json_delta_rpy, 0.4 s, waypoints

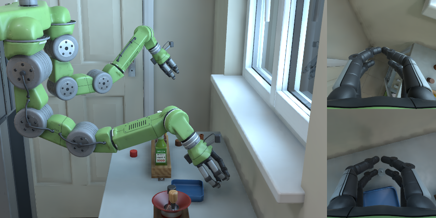R 695 -257 73, 63 -14 -76, -22 -98 1, 2, tips 19 -11 144, 18 7 144, -18 16 146, -18 -17 146. L 550 508 239, 56 24 -79, 39 -92 0, 0, tips 18 6 145, 18 -7 145, -18 -24 147, -18 24 147. Base. Camera 504 -1448 719, 0 95 -32, 100 0 1

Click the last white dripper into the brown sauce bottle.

{"right": {"position": {"x": -38.3, "y": 71.4, "z": 38.9}, "rotation": {"roll": 0.3, "pitch": 0.6, "yaw": 4.0}, "grip": 0.00, "thumb": {"thumb_x": 0.0, "thumb_y": 2.4, "thumb_z": -0.9}, "index": {"index_x": 0.0, "index_y": -3.4, "index_z": -1.6}, "middle": {"middle_x": 0.0, "middle_y": -12.4, "middle_z": -4.4}, "ring": {"ring_x": 0.0, "ring_y": 12.9, "ring_z": -4.9}}, "left": {"position": {"x": -0.4, "y": 0.4, "z": 0.0}, "thumb": {"thumb_x": 0.2, "thumb_y": -2.3, "thumb_z": -1.1}, "index": {"index_x": 0.0, "index_y": 2.5, "index_z": -1.2}, "middle": {"middle_x": 0.0, "middle_y": 0.7, "middle_z": 0.2}, "ring": {"ring_x": 0.0, "ring_y": -0.5, "ring_z": -0.3}}}
